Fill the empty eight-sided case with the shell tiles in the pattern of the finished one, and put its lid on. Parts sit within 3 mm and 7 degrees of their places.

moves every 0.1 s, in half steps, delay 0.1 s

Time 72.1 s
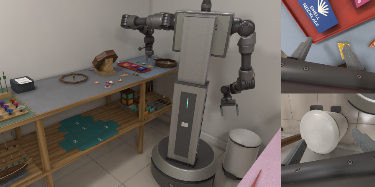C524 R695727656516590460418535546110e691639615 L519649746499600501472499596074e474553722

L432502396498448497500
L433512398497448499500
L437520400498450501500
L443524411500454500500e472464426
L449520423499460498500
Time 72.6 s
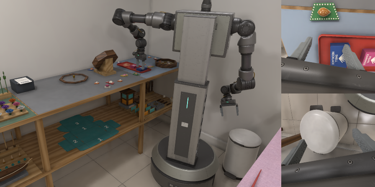C524 R695727656516590460418535546110e691639615 L504653722500600500435500576074e463542700

L464512445499472498500
L476506461500482500500
L490502483500490500500
L497500495
L500500500
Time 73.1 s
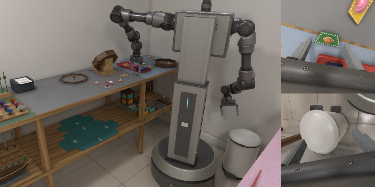C524 R695727656516590460418535546110e691639615 L498655713500600500424500565074e461538694

hold
L500502500
L497516499
L497530499
L497532499
L500526500500500500497
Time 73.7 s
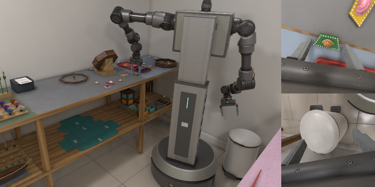C524 R695727656516590460418535546110e691639615 L497660713500600500424500565074e462540697

L500516500
L502508499500500500497
hold
L500502500500500500497
hold
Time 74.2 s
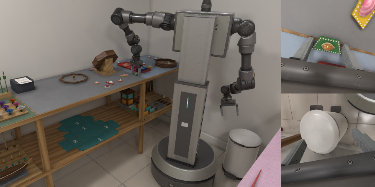C524 R695727656516590460418535546110e691639615 L498662713500600500424500565066e462542699

L498500501500500500497
hold
L500500500500500500497
L500500500500500500497
L500500500500500500497
L500500500501500502497
hold
L502502499500500500500
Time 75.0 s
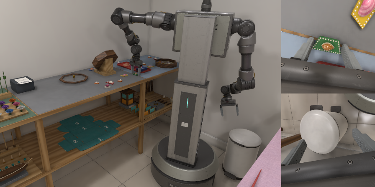C524 R695727656516590460418535546110e691639615 L497662713500600500424500565065e462542699

L502502499500500500497
L503496501
L509468500500500500497
L522440502500500500497
L559438510
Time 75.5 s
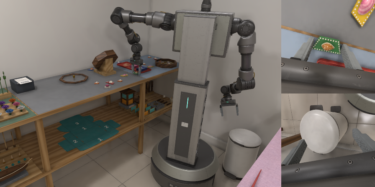C524 R695727656516590460418535546110e691639615 L500656713500600500424500565065e462539696

L594450525
L614474551
L614492571
L608500586
L602500591e580556618
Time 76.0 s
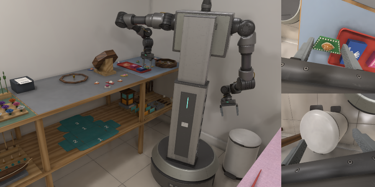C524 R695727656516590460418535546110e691639615 L527649727500600500424500565065e472553720

L597500594e586538607
L591498600e585526592
L586500603500502500500e586512582
L583500607500504500500e587494577
L583498609e592484572
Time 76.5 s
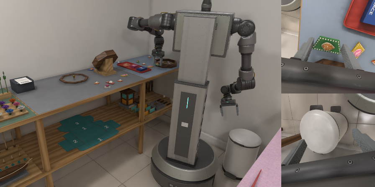C524 R695727656516590460418535546110e691638616 L551649754500600500425500566065e496559745

L578498610502504499497e589490560
L577498611e591498552
L573500613500504500500
L571504614
L570506612502502499500
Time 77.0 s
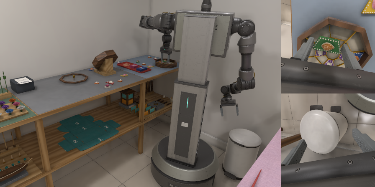C524 R695727656516590460418535546110e691638615 L573650787500600499427501568065e522558759

L563506600502502499500
L551506586503504501500
L536504564
L522504543
L509502520
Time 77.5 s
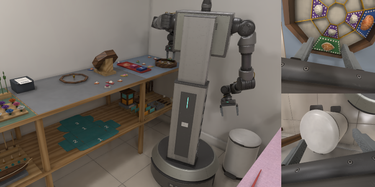C524 R695727656516590460418535546110e691638615 L583651805500600500428500569065e545559764

hold
L498500501
hold
hold
L499502498
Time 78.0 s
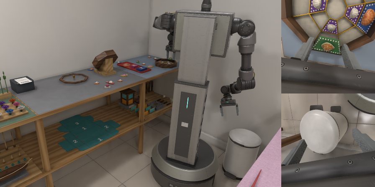C524 R695727656516590460418535546110e691638615 L584651806500600500428500569065e546559764

L498504497
L499516498
L500526500
L501528502
L504522502
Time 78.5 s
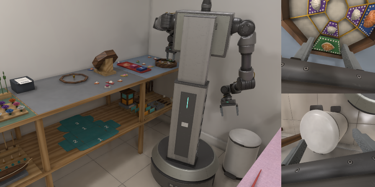C524 R695727656516590460418535546110e691638615 L583655806500600500428500569065e547562763

L503516501
L500510500
hold
hold
L500500500500500500497
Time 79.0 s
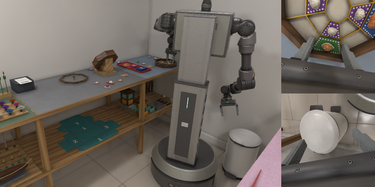C524 R695727656516590460418535546110e691638615 L584658806500600500428500569065e548564763

L500500500500500500497
L500500500500500500497
L501500502500500500497
hold
L501500502500498500497
L501500502500500500497
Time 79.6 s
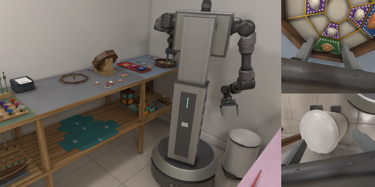C524 R695727656516590460418535546110e691638615 L583658805500600500428500569064e549564763

L501500502500500500497e503492501
L501500502500500500497
L503500501500500500497
L503500501500500500506
hold
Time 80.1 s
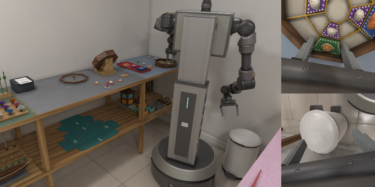C524 R695727656516590460418535546110e691638616 L583658806499600499428500569063e549563763

hold
hold
hold
hold
hold
L499470498
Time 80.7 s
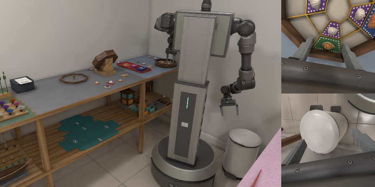C524 R695727656516590460418535546110e691638616 L584657806499600499428500569069e549563763

L496442498500500500497
L491438492502502499500e463454503
L478454478500508500500e454458501
L454470455500522500500e424468495
L431484436500532500500e396474483
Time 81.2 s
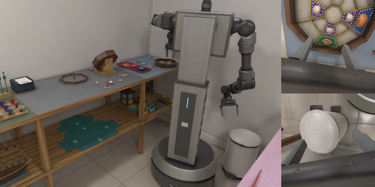C524 R695727656516590460418535546110e691639615 L579645801499600500433499574069e537553763

L422494427499536498500e392482476
L428498430499536498497e403492470
L447500447500528500500
L467500466498518501497
L485500486498508501500
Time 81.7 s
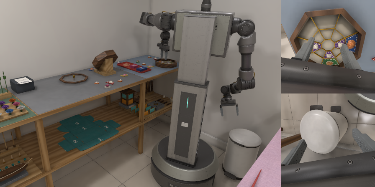C524 R695727656516590460418535546110e691638616 L563644785500600500456500590060e515551757

L495500496500502500497
hold
L500500500500500500497
hold
L500500500498500501497 B500500502
